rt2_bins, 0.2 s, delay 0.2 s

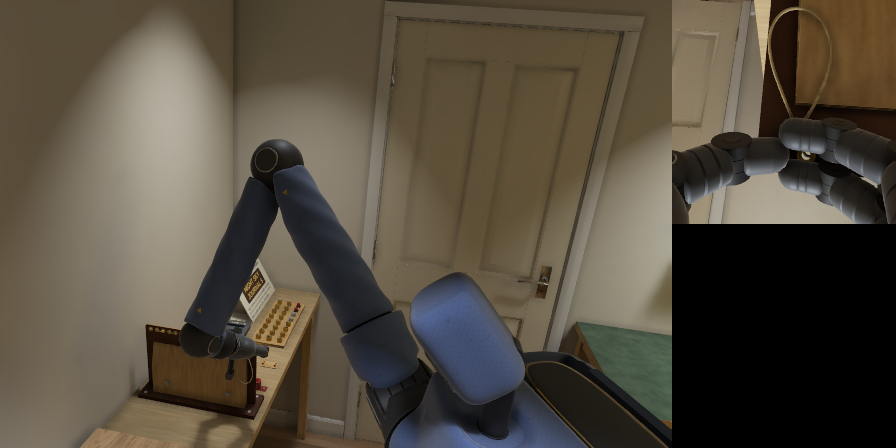R 321 -787 223, -34 -74 -59, 91 -42 0, 0, tips 0 -8 158, 15 6 160, -15 7 160. Base. Camera 442 475 1073, -26 -91 -33, -97 25 7

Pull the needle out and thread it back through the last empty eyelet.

0 128 128 128 128 128 128 238 128 121 129 128 134 128 128 134 129 128 128 128
